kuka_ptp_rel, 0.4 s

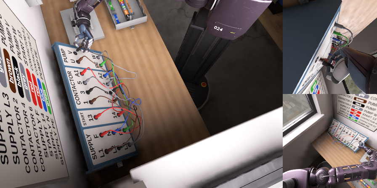R joints 93 93 -144 53 32 75 -69, 363 -601 185, 99 -7 12, 13 83 -55, 2, tips 15 28 90, 17 48 92, 5 38 53, -8 37 47, -19 36 42. Torso joints 742. Base. Camera 750 -200 958, -33 -7 -94, -32 95 4

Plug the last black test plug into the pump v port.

PTP_REL {A1 -0.08, A2 0.07, A3 0.02, A4 1.90, A5 3.25, A6 -2.70, A7 2.24}
GRIP(0.0)
